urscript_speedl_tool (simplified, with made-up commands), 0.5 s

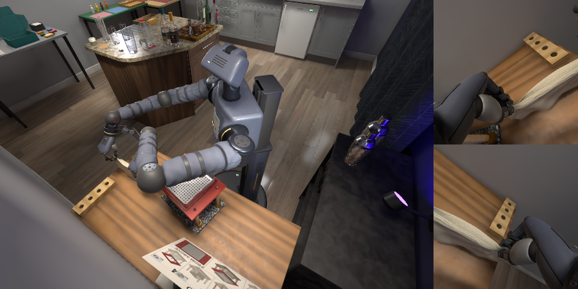R -562 828 632, 4 100 -4, -52 -1 -86, 0, tips 15 37 126, 22 50 125, 4 49 126, -12 47 121, -27 49 110. L -395 818 531, -4 100 1, 55 1 84, 0, tips 15 -36 125, 20 -50 125, 4 -49 125, -13 -47 122, -28 -90 109. Base. Camera 950, -2 75 66, 100 2 0

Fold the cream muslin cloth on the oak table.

right: speedl(in_tool([-0.003, -0.119, 0.039, 0.00, 0.01, 0.00]), a=5)
right: rq_move(255)
right: set_thumb([0.000, 0.000, 0.000])
right: set_index([0.000, 0.000, 0.000])
right: set_middle([0.000, 0.000, 0.000])
right: set_ring([0.000, 0.000, 0.000])
right: set_little([0.000, 0.000, 0.000])
left: speedl(in_tool([0.002, 0.120, 0.050, 0.00, 0.00, 0.00]), a=5)
left: rq_move(255)
left: set_thumb([0.000, 0.000, 0.000])
left: set_index([0.000, 0.000, 0.000])
left: set_middle([0.000, 0.000, 0.000])
left: set_ring([0.000, 0.000, 0.000])
left: set_little([0.000, 0.000, 0.000])
set_base([0.000, 0.000, 0.000])
